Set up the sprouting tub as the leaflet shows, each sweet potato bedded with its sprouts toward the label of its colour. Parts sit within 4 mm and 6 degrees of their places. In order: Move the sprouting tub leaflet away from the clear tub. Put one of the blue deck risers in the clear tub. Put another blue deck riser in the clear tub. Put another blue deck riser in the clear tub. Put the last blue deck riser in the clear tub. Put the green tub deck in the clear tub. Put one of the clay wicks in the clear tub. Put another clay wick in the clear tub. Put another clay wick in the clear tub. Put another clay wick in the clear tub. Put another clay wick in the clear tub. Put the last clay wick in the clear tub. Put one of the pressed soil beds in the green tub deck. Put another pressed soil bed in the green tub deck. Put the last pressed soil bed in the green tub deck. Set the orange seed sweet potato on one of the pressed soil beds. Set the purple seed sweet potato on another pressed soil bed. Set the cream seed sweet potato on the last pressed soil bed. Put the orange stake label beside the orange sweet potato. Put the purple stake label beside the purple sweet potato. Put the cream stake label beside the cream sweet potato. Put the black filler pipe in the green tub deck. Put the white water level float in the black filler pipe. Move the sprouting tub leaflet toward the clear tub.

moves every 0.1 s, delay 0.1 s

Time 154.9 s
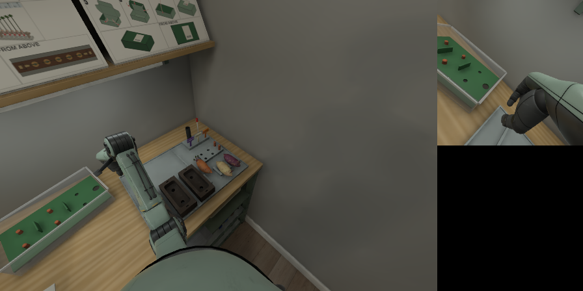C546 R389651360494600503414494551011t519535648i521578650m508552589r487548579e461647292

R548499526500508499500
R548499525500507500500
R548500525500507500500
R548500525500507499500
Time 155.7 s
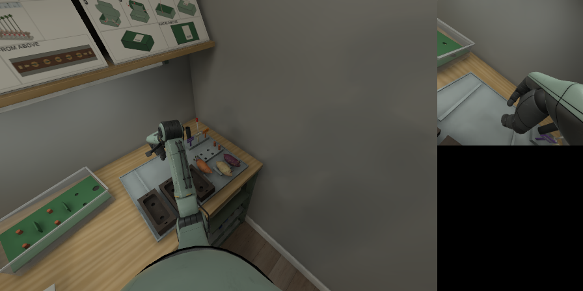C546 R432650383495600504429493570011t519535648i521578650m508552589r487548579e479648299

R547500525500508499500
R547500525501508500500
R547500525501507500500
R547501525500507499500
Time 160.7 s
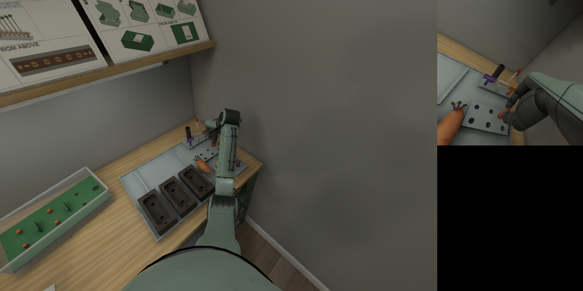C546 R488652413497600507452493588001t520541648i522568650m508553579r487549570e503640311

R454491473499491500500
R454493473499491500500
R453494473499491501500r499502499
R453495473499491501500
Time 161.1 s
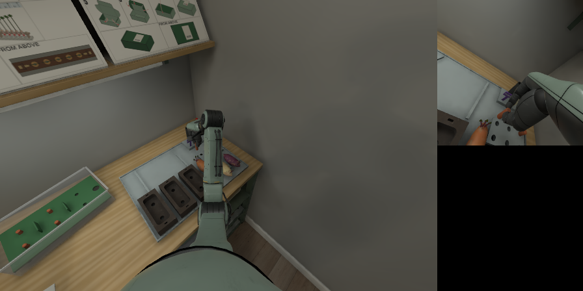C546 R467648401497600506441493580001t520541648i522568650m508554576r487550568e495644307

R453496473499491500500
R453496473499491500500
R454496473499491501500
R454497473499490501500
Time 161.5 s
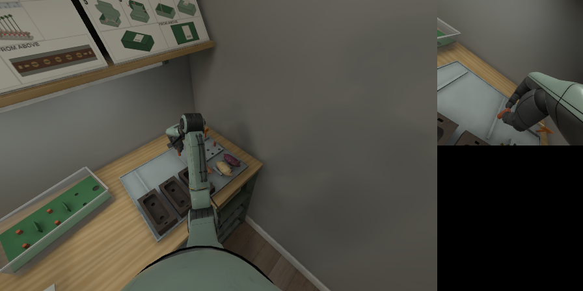C546 R447646389496600505431493572001t520541648i522568650m508554576r486552567e486646304

R454497473499490500500
R454497473499491500500
R453497473500491501500
R454497474500491501500
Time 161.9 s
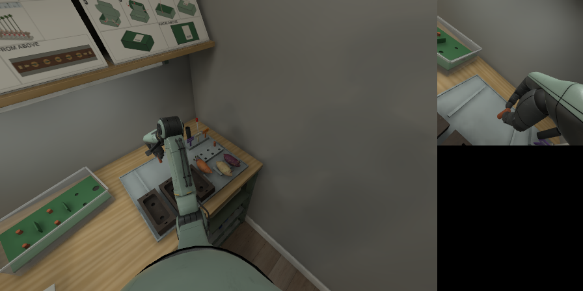C546 R426645376495600504421494561001t520541648i522568650m508554576r486552567e478647300

R454497474499491500500
R454498474499492500500
R454499473500492501500
R454499473500491501500
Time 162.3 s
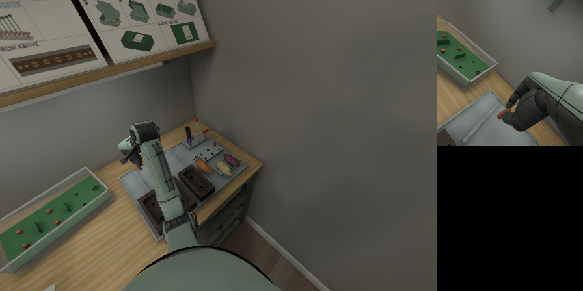C546 R406644364495600503414494550001t520541648i522568650m508554576r486552567e468647297

R454499473500491501500
R455501473500491501500t502509498
R455502474500491501500
R456503475499491500500
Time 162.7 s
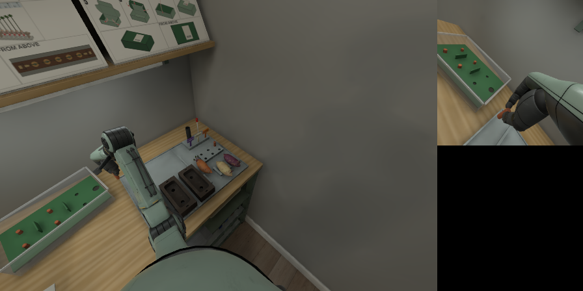C546 R385644352494600503408494538001t520541648i522568650m508554576r486552567e459645293

R458505475499492500500
R458508475500492501500
R459512476500492501500
R460517477500493501500
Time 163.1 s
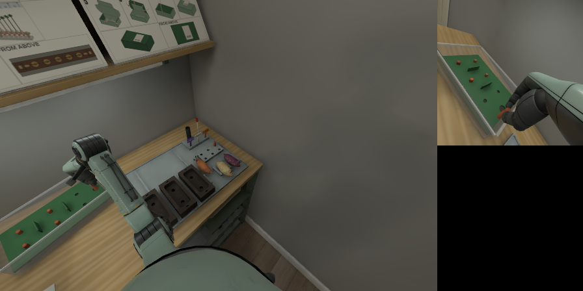C546 R366647341495600501403495525001t520541648i522568650m508554576r486552567e450643289

R466521480500494501500
R476523486500495501500
R486521493
R495516497501499501500
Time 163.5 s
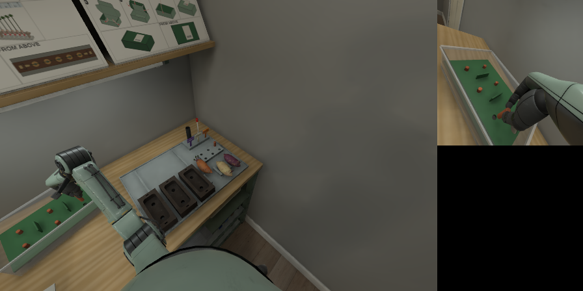C546 R353656333495600500402495517001t520541648i522568650m508554576r486552567e445642285

R501511500
R501506501
hold
hold
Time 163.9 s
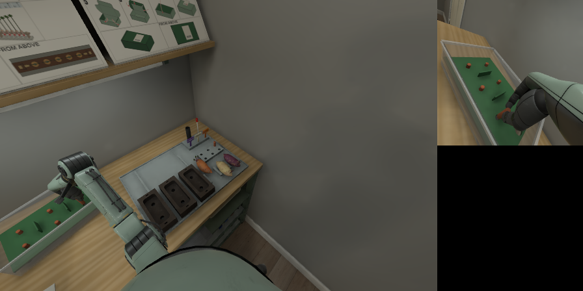C546 R352660332494600501402494516001t520541648i522568650m508554576r486552567e445644283

R501500500
hold
hold
hold
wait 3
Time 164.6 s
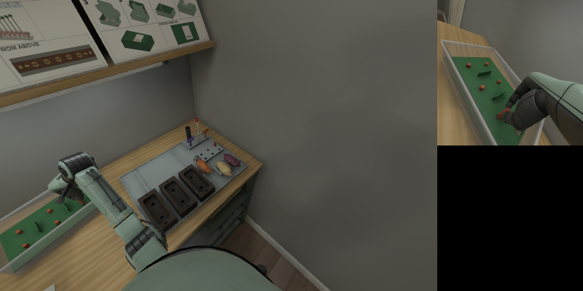C546 R352660332494600501402494517001t520541648i522568650m508554576r486552567e446644283

hold
R498502501499500498500
R497504501499500497500
R498506501499500498500
R500509500
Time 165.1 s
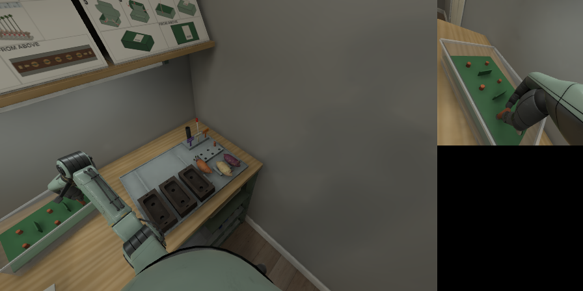C546 R351662333497600500401497517001t520541648i522568650m508554576r486552567e444643284

hold
R500502500
hold
hold
R500508500
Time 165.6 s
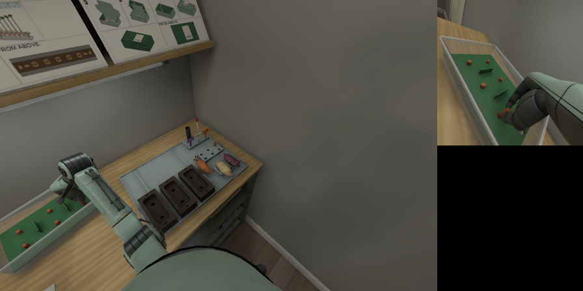C546 R351664333497600500401497517001t520541648i522568650m508554576r486552567e445643284

R501515500
R501516499
R500512500t501507498i500495499
R500507500t500502499i500498499
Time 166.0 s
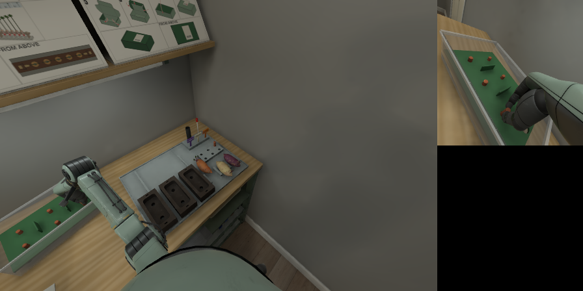C546 R351669333497600500401497517001t520541648i522568650m508554576r486552567e446644283

Rt500499500i501500500
Ri500500499
Rt500499500i500501500
Rt500499500
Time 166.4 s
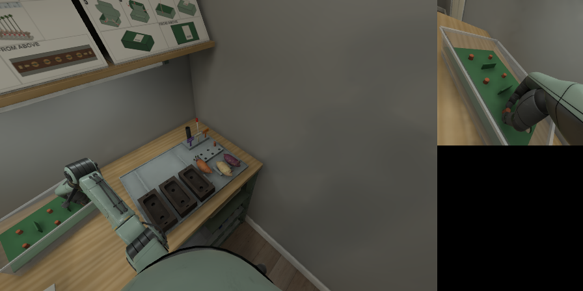C546 R351671333497600500401497517003t520539648i522570650m508554576r486552567e446645282

Rt500497500i499503500
hold
Ri499504500m500500502r500499503
Ri500503500m500499506r500499506
